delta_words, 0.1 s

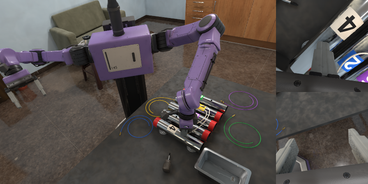R -517 428 521, 45 71 -55, -77 0 -64, 94. L 119 656 449, -4 100 0, 15 0 99, 0. Base. Camera 737, -9 65 75, 99 13 0

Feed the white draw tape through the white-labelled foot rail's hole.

R right 0 L right 0 B500500500
